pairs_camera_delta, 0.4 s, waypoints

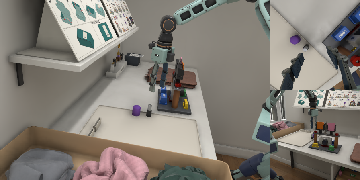R 105 -22 1067, -11 90 41, 62 -26 74, 72. Base. Camera 530, 9 -92 -38

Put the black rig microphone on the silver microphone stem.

position x=-32 y=+59 z=-10 rotation rx=-2.9 ry=+10.4 rz=+2.9 | base forward=+0 left=+0 turn_left=+0.0
